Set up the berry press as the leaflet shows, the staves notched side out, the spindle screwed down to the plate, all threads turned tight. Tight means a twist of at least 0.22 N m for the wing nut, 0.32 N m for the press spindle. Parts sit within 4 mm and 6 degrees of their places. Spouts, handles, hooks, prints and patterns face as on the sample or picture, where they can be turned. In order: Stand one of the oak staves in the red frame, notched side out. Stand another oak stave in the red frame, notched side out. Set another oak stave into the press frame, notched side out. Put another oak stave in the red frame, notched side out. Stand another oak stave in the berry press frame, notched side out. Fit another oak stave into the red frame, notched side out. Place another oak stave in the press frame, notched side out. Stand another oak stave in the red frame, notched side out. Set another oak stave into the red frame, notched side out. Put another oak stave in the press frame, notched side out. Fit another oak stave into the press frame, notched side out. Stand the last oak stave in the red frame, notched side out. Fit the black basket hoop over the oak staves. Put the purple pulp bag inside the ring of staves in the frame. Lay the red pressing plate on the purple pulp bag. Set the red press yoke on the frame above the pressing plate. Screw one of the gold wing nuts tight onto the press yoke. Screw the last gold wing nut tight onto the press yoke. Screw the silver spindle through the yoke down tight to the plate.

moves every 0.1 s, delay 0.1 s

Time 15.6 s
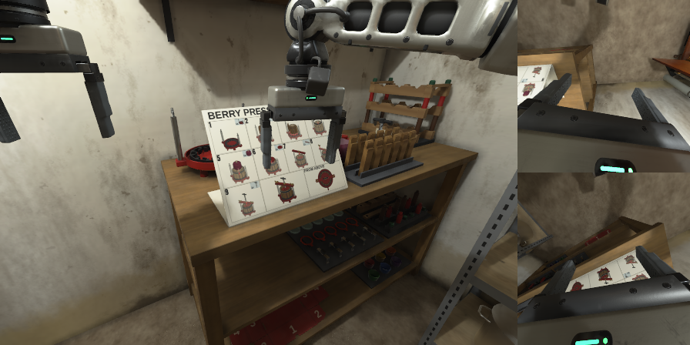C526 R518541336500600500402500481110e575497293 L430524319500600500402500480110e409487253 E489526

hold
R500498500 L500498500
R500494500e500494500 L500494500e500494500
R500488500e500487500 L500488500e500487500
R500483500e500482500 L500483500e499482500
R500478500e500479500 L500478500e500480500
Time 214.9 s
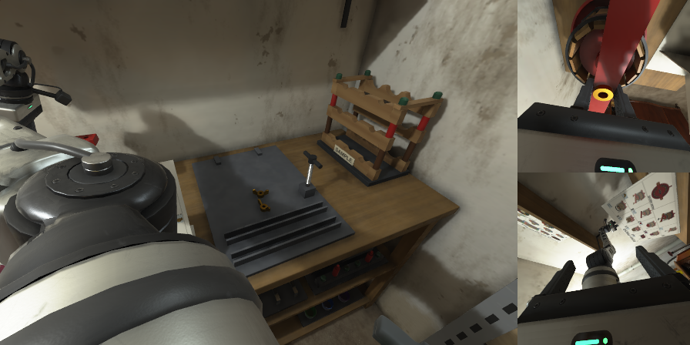C538 R516562255427489568459586470110e531606162 L357575361472595491532500405036e404525301 E557538

L502506499e499503500
L501500499e500501500
Le500500501
hold
hold
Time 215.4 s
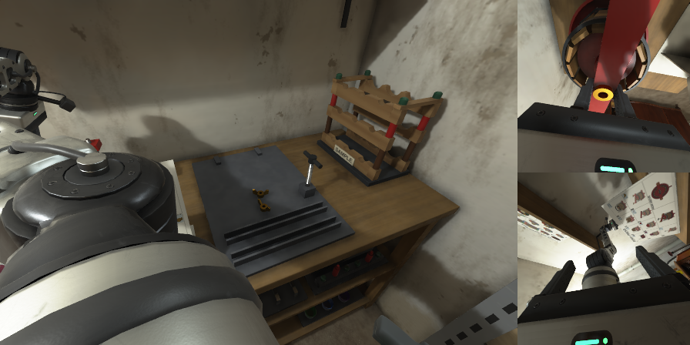C538 R516562255427489568459586470110e531606162 L357577361472595491532500405036e404526301 E557538

L501500499500500500516
hold
hold
L500500500
L500492500
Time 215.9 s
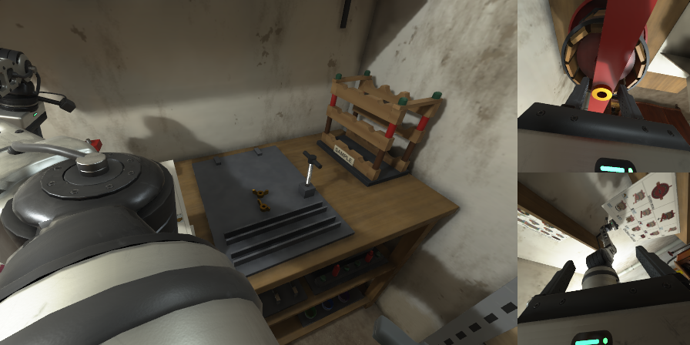C538 R516562255427489568459586470110e530606162 L357577361472595491532500405052e404526301 E557538

L500478500
L508473500501497500500
L520477500503493500500
L536485500504488499500
L553495499506482498500
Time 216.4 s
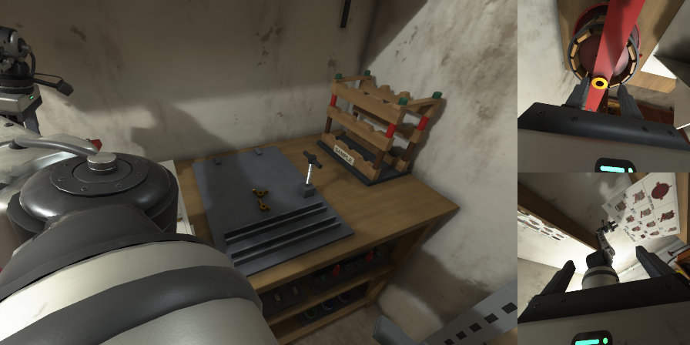C538 R516562255427489568459586470110e530606163 L365566361473596492541503409052e403520297 E557538

L563502499507478498500
L566506499507476498500
L567511499507475497500
L566516499506475497500e498511499
L564521499506475497500
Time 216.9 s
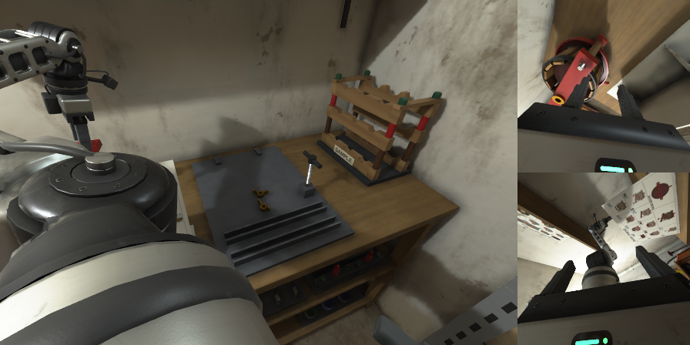C538 R516562255427489568459586470110e530606163 L399570360479598494576512436052e401522292 E557538

L563526499506474497500
L561531499506474497500
L557536499505474496500e504514516
L555538499505474496500e505515518
L555538500505475497500e508511522
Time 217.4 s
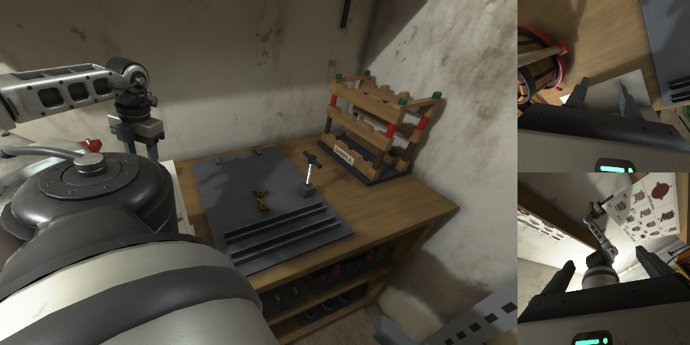C538 R516562255427489568459586470110e530606162 L431588359486599496597513479052e403528299 E557538

L557535500504475497500e511508526
L559531500503475497500e515509531
L560527501503476497500e520507535
L561525502504477496500e524508537
L562523503503477496500
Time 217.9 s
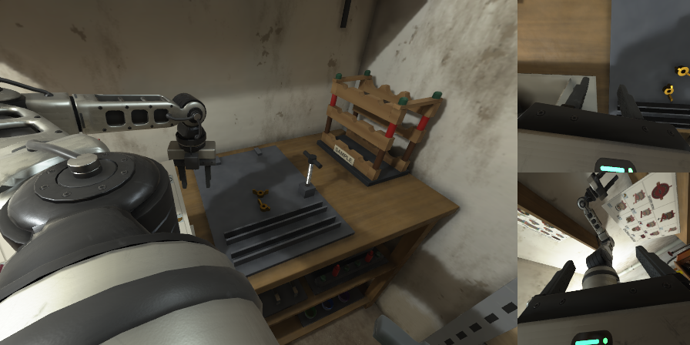C538 R516562255427489568459586470110e530606162 L463604359492600498597508523052e412532316 E557538

L563520503502477497500
L563519503502477497500
L563517503502478497500
L557514503502480497500
L546511503501484497500
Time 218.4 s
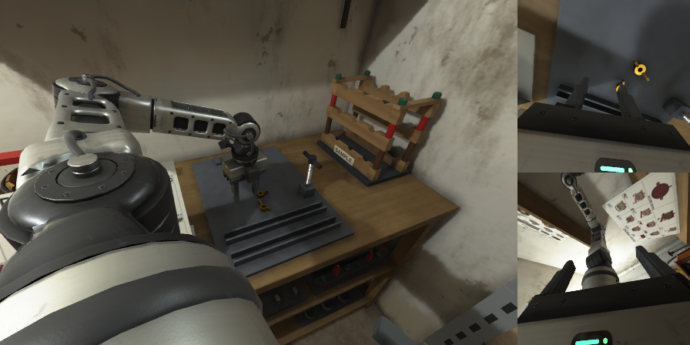C538 R516563255427489568459586470110e530606162 L496615361498600500580502560052e434535336 E557538

L529507502501489498500
L512503501
hold
hold
hold
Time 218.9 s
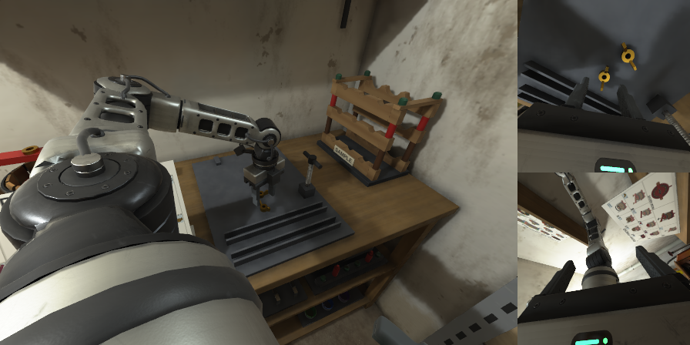C538 R516562255427489568459586470110e530606162 L504617361500600501574500567052e440536339 E557538

L500500500
hold
L500501501
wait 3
L499511501500500500490
L499522501
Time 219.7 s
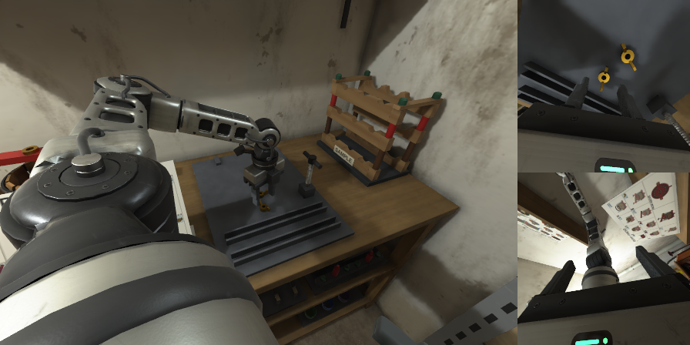C538 R516562255427489568459586470110e530606162 L504618362500600501574500567042e441536339 E557538

L499526501499500500500
L500523500
L500514500
L500505500
hold
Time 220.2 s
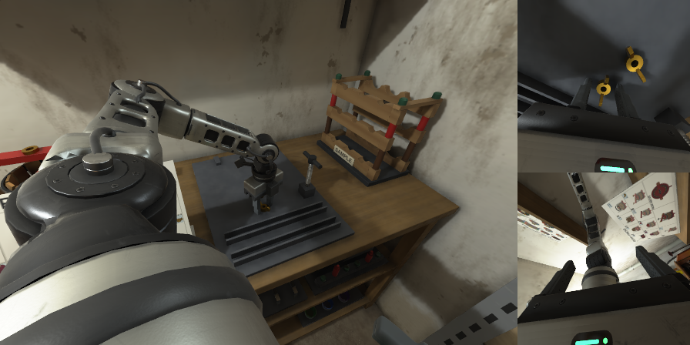C538 R516562255427489568459586470110e530606162 L504628362500600500574500567042e444538341 E557538

hold
L500500500500500500460
L500500500500500500460
L500500500500500500463
hold
L500493500
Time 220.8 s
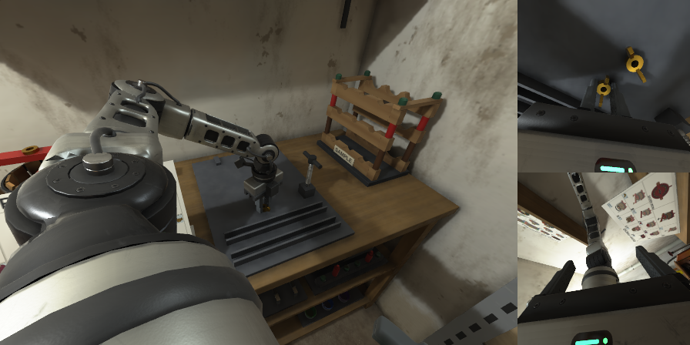C538 R516562255427489568459586470110e530606162 L504628362500600500574500567023e444538341 E557538

L499481500
L491471501500504499500
L477468502500510500500
L463469503500515500500
L452471504500520500500e459495472
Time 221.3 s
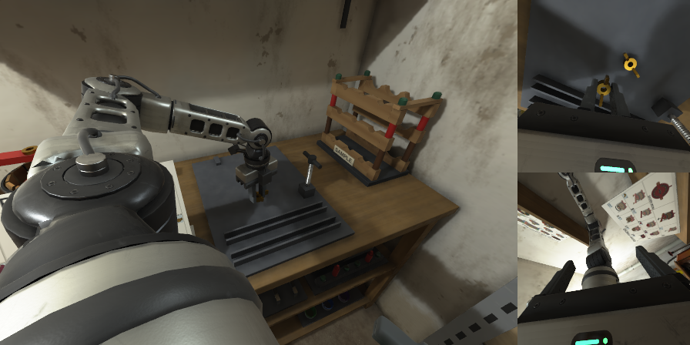C538 R516562255427489568459586470110e530606162 L495614363500600500582500557023e432535335 E557538

L445473504500523500500e457497468
L443474504500524500500e460498466
L443474504500525501500e466499465
L443474505500525501500e470500466
L443474505500524501500
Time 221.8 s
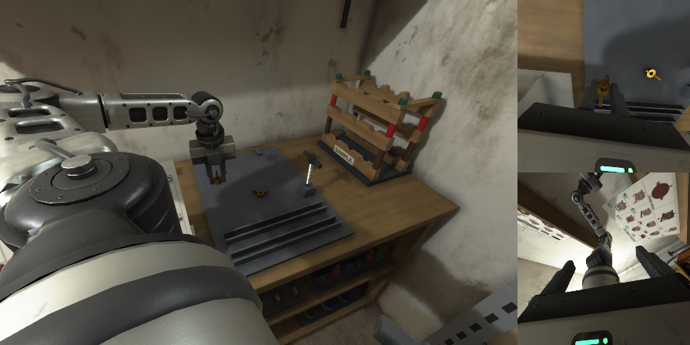C538 R516562255427489568459586470110e530607163 L464599365500600500599500516023e412534316 E557538

L442474505500524500500
L442474505500525500500
L443474505500525501500e487497475
L444474505500525501500e491499481
L443474505500525501500e493499484
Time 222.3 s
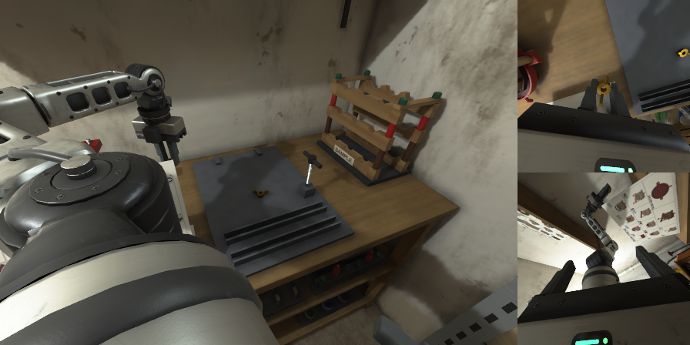C538 R516562255427489568459586470110e530606162 L433585368500600500596499471023e404532302 E557538

L443474505501524500500
L443474505501524500500
L443473504500525501500
L443473505500525501500
L448477505500523501500
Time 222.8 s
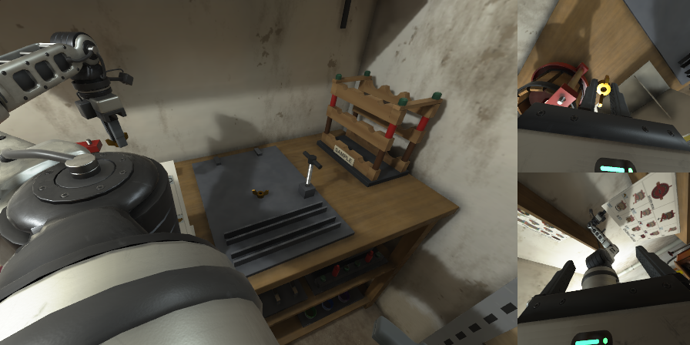C538 R516563255427489568459586470110e530606162 L402571371501600500574499433023e403528299 E557538

L455484504500520501500e506494510
L467494503500515501500
L482504503500509501500
L493508502
hold
